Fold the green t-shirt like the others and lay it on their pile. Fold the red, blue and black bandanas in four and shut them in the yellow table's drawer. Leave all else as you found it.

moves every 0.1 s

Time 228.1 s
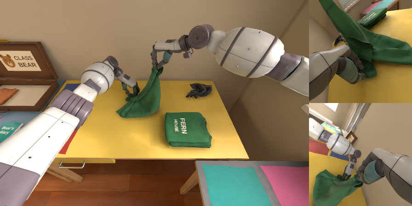C548 R504596398470594517418466546000t519548654i529565655m506565654e629563307 L459670419501600500402501517013t522459654i530426655m506425655e428594321 E500548

Lt500495500i500502499m500505500
Lt500495500m500505500
Lt500495500i500498500m500505500
Lt500494500m500505500
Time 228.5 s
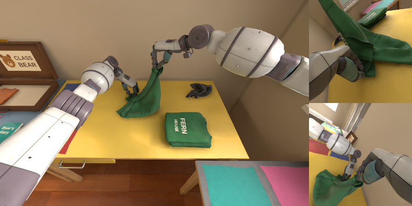C548 R504596398470594517418466546000t519548654i529565655m506565654e629563307 L459670419500600500402500517004t522454654i530428654m506431655e428594321 E500548

Lt500494500m500505500
Lt500494499m500505499
Lt500494499m500501499
Lt501486495i500507498m500505498
Lt502474489i499515494m500509495
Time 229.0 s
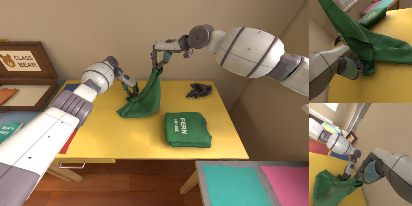C548 R504596398470594517418466546000t519548654i529565655m506565654e629563307 L459670419500600500402500517000t522448653i530428654m506433655e428594320 E500548

Lt504466484i499521491m501512494
hold
hold
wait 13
R500497500 L490492498500497499500
